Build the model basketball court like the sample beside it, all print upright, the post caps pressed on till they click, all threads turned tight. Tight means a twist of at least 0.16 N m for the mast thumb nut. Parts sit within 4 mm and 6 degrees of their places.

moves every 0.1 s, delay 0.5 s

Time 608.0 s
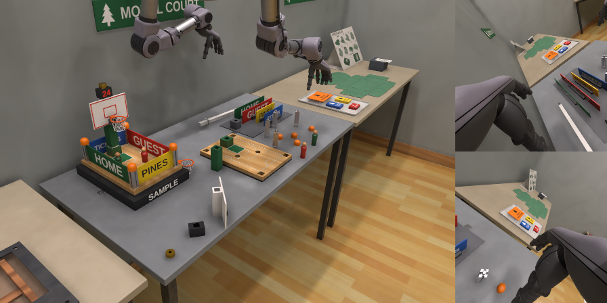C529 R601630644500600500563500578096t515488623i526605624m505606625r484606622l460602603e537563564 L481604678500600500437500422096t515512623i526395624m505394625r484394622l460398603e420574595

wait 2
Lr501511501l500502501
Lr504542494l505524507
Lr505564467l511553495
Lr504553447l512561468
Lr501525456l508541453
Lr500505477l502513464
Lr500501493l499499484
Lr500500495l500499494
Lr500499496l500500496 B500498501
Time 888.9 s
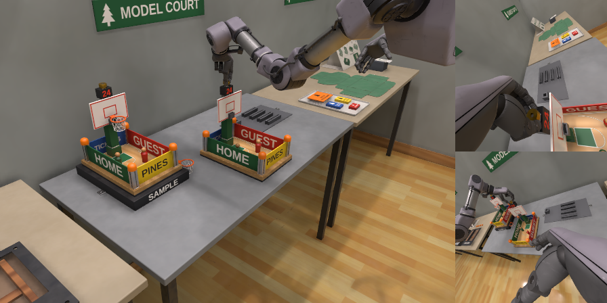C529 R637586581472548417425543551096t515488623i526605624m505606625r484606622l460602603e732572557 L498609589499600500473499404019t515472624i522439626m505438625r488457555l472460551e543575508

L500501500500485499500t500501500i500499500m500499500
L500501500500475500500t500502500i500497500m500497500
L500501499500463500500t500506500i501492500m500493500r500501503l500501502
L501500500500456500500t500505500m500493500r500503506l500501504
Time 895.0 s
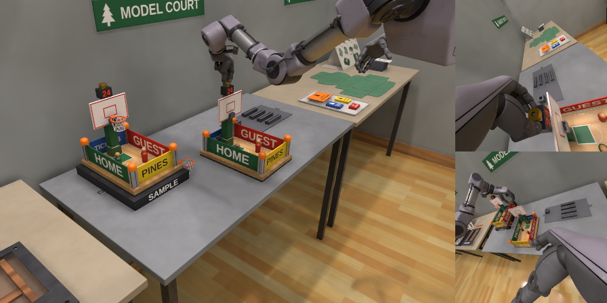C529 R637586581472548417425543551096t515488623i526605624m505606625r484606622l460602603e732572557 L498610589500600500474500403028t515476624i522433625m505433625r488457556l472460550e541574509

L500501500499451501500
L500500501499451501500r500500501
L500500501499451500500
L500500501499451500500
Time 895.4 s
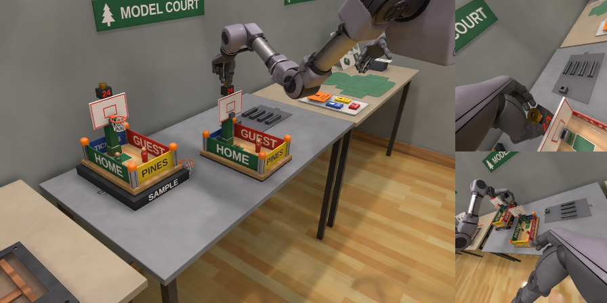C529 R637586581472548417425543551096t515488623i526605624m505606625r484606622l460602603e732572557 L498610589501600500544500410034t515478624i523429625m505429625r489460564l473462558e555583507

L500500501499451501500
L501500501499456501500
L500499500499464500500
L500499499499474500500t500497500i500503500m500503500
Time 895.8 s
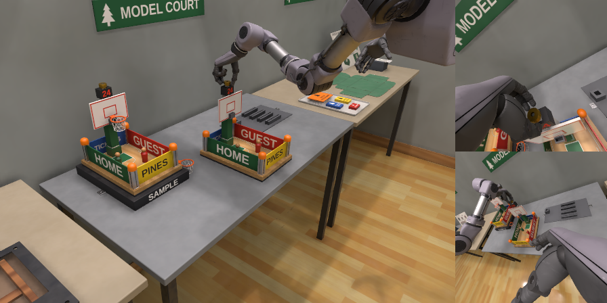C529 R637586581472548417425543551096t515488623i526605624m505606625r484606622l460602603e732572557 L498610588501600500592499461033t515477624i523429625m505429625r489460566l473462559e566582514

L500500499499484500500t500495500i500505500m500505500
L500500500500492500500
L500500500500497500500t500496500i500505500m500505500
Lt500496500i500505500m500505500
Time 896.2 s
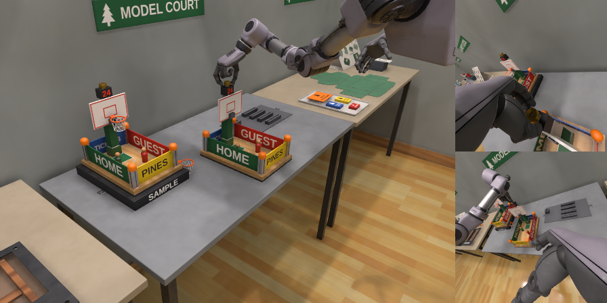C529 R637586581472548417425543551096t515488623i526605624m505606625r484606622l460602603e732572557 L498610589500600501597500526033t515477624i523429625m505429625r489460566l473462559e565571524

L500500500t500501500i500505500m500505500
Lt500499500i500501500m500501500
Lt501490497i500504498m500503498r500500499l500500499
L500500500500503500500t502480494i500506497m500505497r500500497l500500497
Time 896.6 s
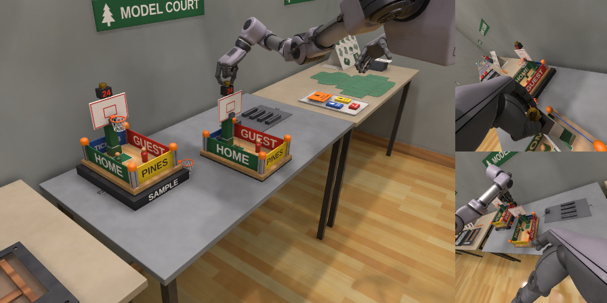C529 R637586581472548417425543551096t515488623i526605624m505606625r484606622l460602603e732572557 L498610589500600500589500546025t515473624i522433625m505434625r489460566l473462559e562562530

L500500500500507500500t503476492i499510497m500509496
L500500500500515500500t502479493r500500497
L500500501500524500500i499511497r500500497l500500498
L500500500500535500500t502481494l500500498
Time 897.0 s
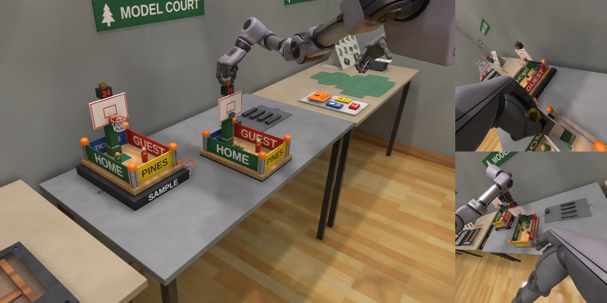C529 R637586581472548417425543551096t515488623i526605624m505606625r484606622l460602603e732572557 L498610589500600500589500546023t515474625i522436626m505437626r489460566l473462559e562562530

L500500500500543500500r500500497l500500498
L499500499500547500500r500500497l500499498
L499500500500549500500
L500500500500549500500r500499497l500499498
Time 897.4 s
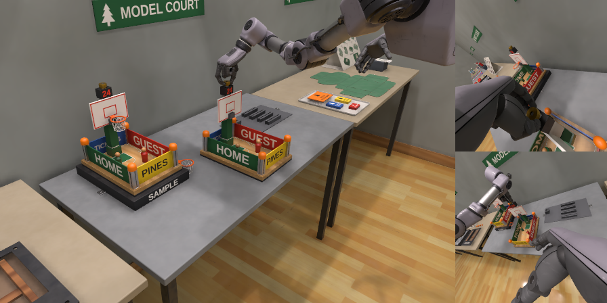C529 R637586581472548417425543551096t515488623i526605624m505606625r484606622l460602603e732572557 L498610589500600500595500531019t515470624i522435625m505437625r489460563l473462556e563566528

L500500500501548500500
L500500500501549499500
L499500500500549499500t501480494r500499499l500499498
L499499500500550500500
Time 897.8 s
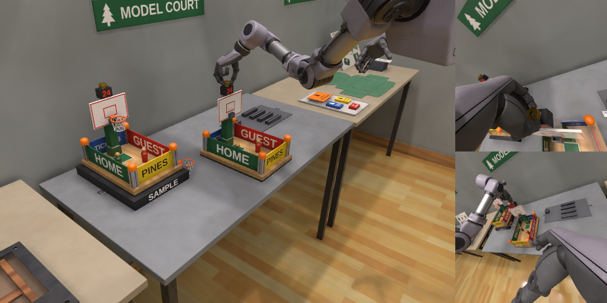C529 R637586581472548417425543551096t515488623i526605624m505606625r484606622l460602603e732572557 L498610589500600499595500469019t515470624i522436625m505437625r489460559l473462554e567578518

L500499500500549499500
L500500500500548499500r500498499
L499500500500548499500
L499499500500542499500
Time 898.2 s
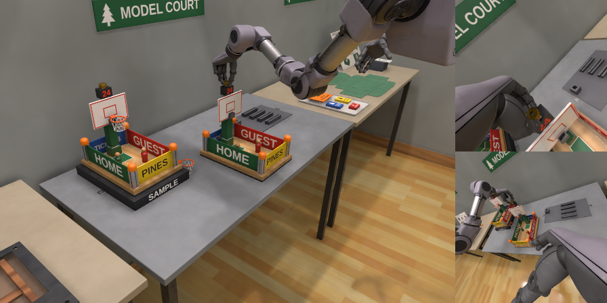C529 R637586581472548417425543551096t515488623i526605624m505606625r484606622l460602603e732572557 L498610589500600500552500414019t515470624i522436625m505437625r488459557l473461552e561584509

L500499500500533499500t501484495i499509497m500507497
L500499500500522499500t500494498i500503499m500503499
L500499500499512499500t500501500i500499500m500499500r500501500
L500499499499503499500
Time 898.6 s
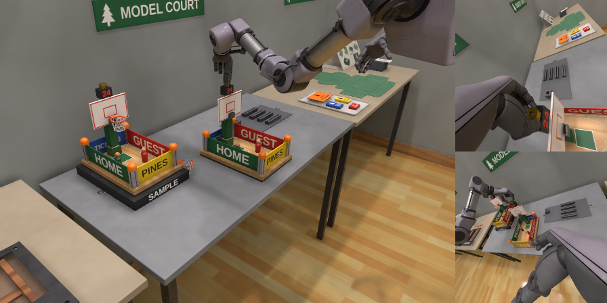C529 R637586581472548417425543551096t515488623i526605624m505606625r484606622l460602603e732572557 L498610589499600500483500401019t515470624i522436625m505437625r488457556l472460551e546579507

L500500500500496500500i500499500m500499500
L500501500500485500500t500501500i500499500m500499500
L500501500500475500500t500502500i500497500m500497500
L501501499500465500500t500505500i500495500m500494500r500501503l500501502
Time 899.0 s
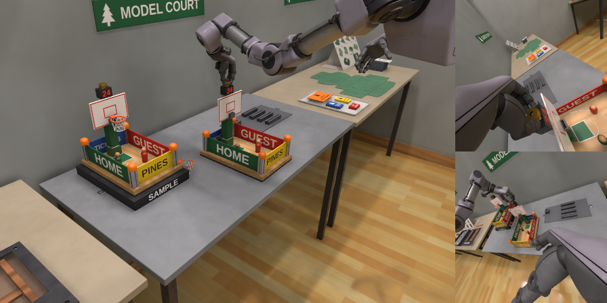C529 R637586581472548417425543551096t515488623i526605624m505606625r484606622l460602603e732572557 L498610589500600500444500417020t515471624i522435625m505437625r488457555l472460551e538567513

L501501500500457500500r500501505l500501504
L501501500500453500500i500498500r500501505l500501504
L500500500500451500500r500501506l500501505
L500500500500451500500r500501505l500501505
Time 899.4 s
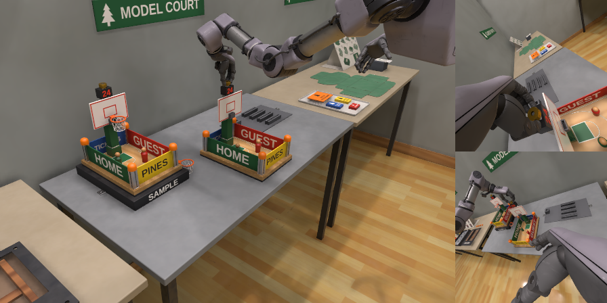C529 R637586581472548417425543551096t515488623i526605624m505606625r484606622l460602603e732572557 L498610589500600500455500411024t515473624i522433625m505435625r488457555l472460551e538569512

L500500501499450500500r500501505
L501500501499451501500
L500500501499451501500l500500501
L501501500499451501500
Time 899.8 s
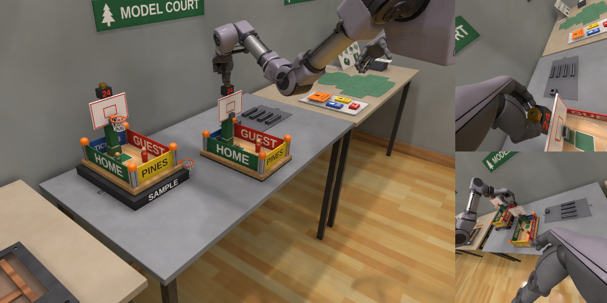C529 R637586581472548417425543551096t515488623i526605624m505606625r484606622l460602603e732572557 L498610589500600500516500401033t515477624i523429625m505430625r488459560l473461554e549581506

L500500501499452501500
L500500501499451500500
L500500501499452500500
L500499500499459501500
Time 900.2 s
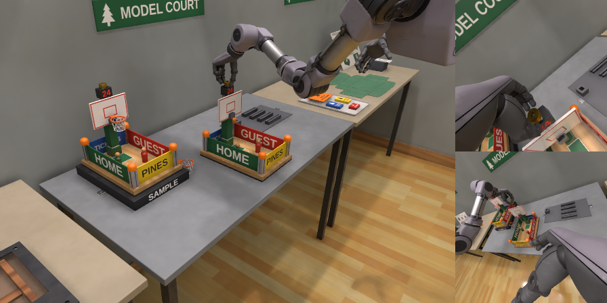C529 R637586581472548417425543551096t515488623i526605624m505606625r484606622l460602603e732572557 L498610589501600500578500437033t515477624i523429625m505430625r489460566l473462559e563583510

L500499500499467501500t500499500i500502500m500501500
L500500500499478500500t500495500i500505500m500505500
L500500500500487500500
L500500499500495500500i500505500m500505500
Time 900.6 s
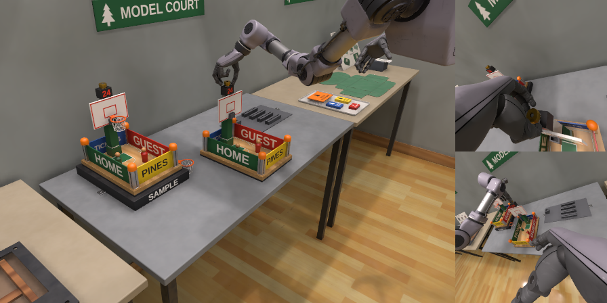C529 R637586581472548417425543551096t515488623i526605624m505606625r484606622l460602603e732572557 L498610589501600501600499502033t515477624i523429625m505430625r489460566l473462559e567576520

Lt500496500i500505500m500505500
Lt500501500i500505500m500505500
Li499506500m500501500
L500500500t501495499i500502499m500502499
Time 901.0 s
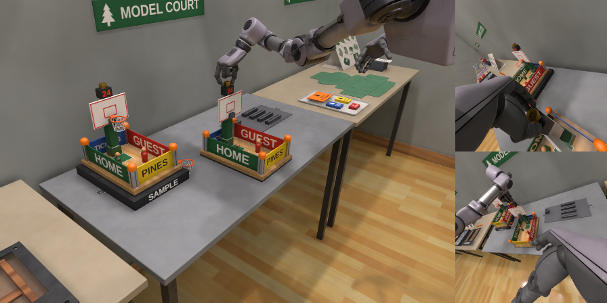C529 R637586581472548417425543551096t515488623i526605624m505606625r484606622l460602603e732572557 L498610589500600500590500544028t515475624i522432625m505432625r489460566l473462559e563564529

Lt501484496i500504498m500504498r500500498l500500498
L500500500500503500500t502478494i500506497m500508496r500500497
L500500500500508500500t501484496i500506498m500507497l500500497
L500500501500517500500i499508498m500508497r500500497
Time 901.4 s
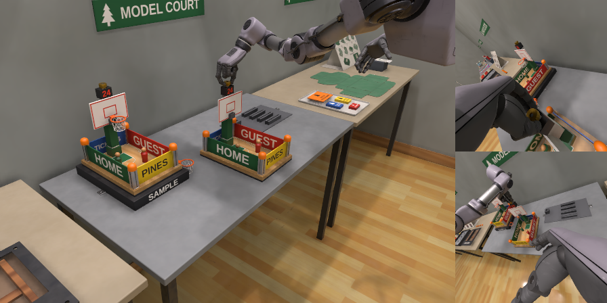C529 R637586581472548417425543551096t515488623i526605624m505606625r484606622l460602603e732572557 L498610589500600500589500546022t515474625i522437626m505437626r489460566l473462559e562562530

L500500501500526500500r500500497l500500498
L500500500500537500500t501485496l500500498
L500500499500545500500t501484496m500508497r500500497l500500498
L500500499500549500500t501483495m500509497l500500498
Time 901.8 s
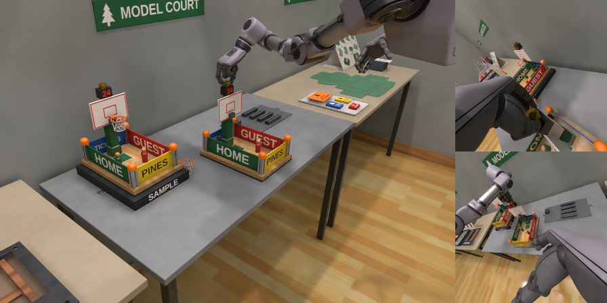C529 R637586581472548417425543551096t515488623i526605624m505606625r484606622l460602603e732572557 L498610589500600500590500543019t515471624i522437625m505437625r489460564l473462558e562563529

L499500499500549500500t501480494i499509497m500510496r500499497l500499498
L499500500501549500500t501479493i499510497l500499498
L499500500501550500500r500499498l500499498
L499500500500549500500r500499498
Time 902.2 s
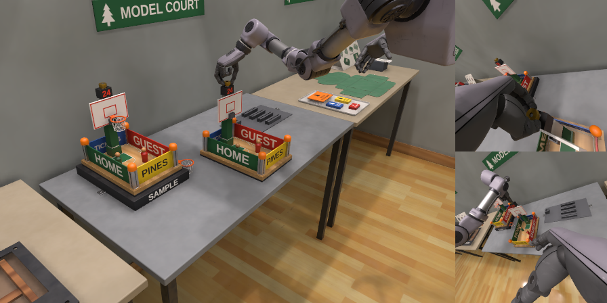C529 R637586581472548417425543551096t515488623i526605624m505606625r484606622l460602603e732572557 L498610589500600500600500501019t515471624i522438625m505437625r489460561l473462555e566573523

L500500500500549499500r500499499l500499499
L500500500500550499500
L499500500500549499500
L499500500500550499500
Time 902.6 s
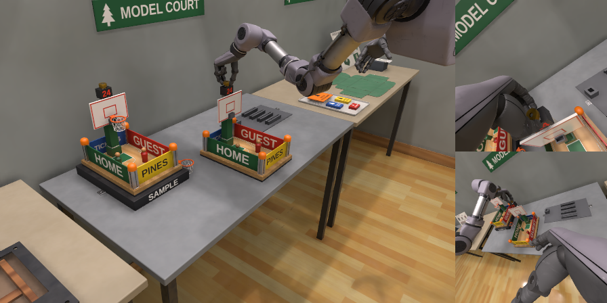C529 R637586581472548417425543551096t515488623i526605624m505606625r484606622l460602603e732572557 L498610589500600500576500435019t515471624i522438625m505437625r488459557l473461553e565583512

L499500500500547499500
L500499499500539499500
L500499499500530498500t501486496i499507498m500508497r500499500
L500499500500520498500t500496499i500502499m500502499r500499500
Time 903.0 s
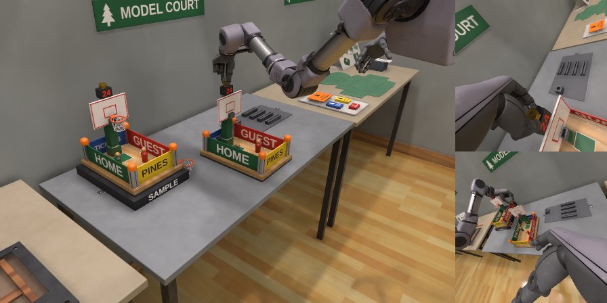C529 R637586581472548417425543551096t515488623i526605624m505606625r484606622l460602603e732572557 L498610589499600499514499401019t515471624i522438625m505437625r488458556l472460551e553583507

L500499500500510499500t500501500i500499500m500499500r500501500
L500500500500502500500r500501500
L500500500499494500500i500499500m500499500
L500500500499483500500t500501500i500499500m500499500
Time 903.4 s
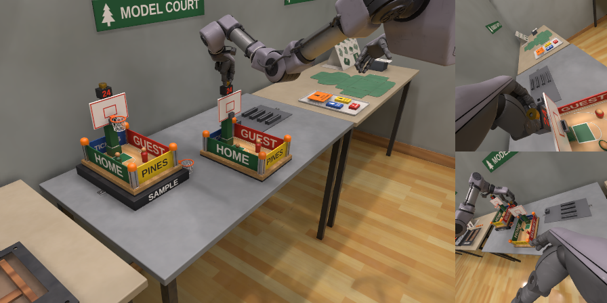C529 R637586581472548417425543551096t515488623i526605624m505606625r484606622l460602603e732572557 L498610589499600500454500411019t515471624i522438625m505437625r488458556l472460551e540572510

L500501500500473500500t500503500i500497500m500497500
L500501499500463500500t500506500i501492500m500493500r500501503l500501503
L501501500500455500500t500505500i501494500m500495500r500501505l500501504
L501500500500453500500t500502500r500502506l500501505
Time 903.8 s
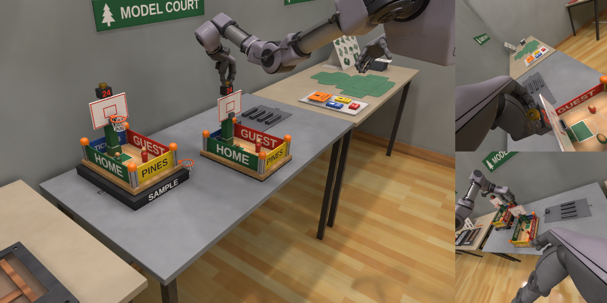C529 R637586581472548417425543551096t515488623i526605624m505606625r484606622l460602603e732572557 L498610589500600500444500417022t515473624i522436626m505435626r488458556l472460551e537566513

L501500500500451500500r500501506l500501505
L500500500500451501500r500500505l500501504
L500501501500450501500
L501501501499451500500r500500502
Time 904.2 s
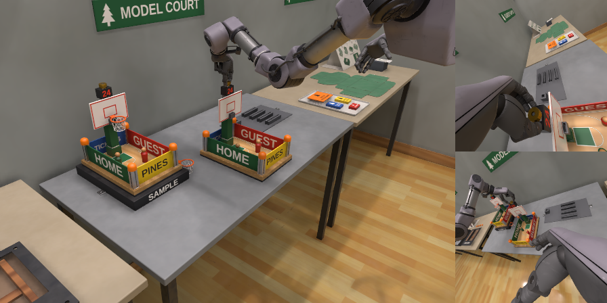C529 R637586581472548417425543551096t515488623i526605624m505606625r484606622l460602603e732572557 L498610589500600499484499401031t515477624i522431626m505430626r488459558l473461553e543576508

L500500501499452500500l500500501
L500500501499451501500
L501500501499451501500
L501500501499451500500
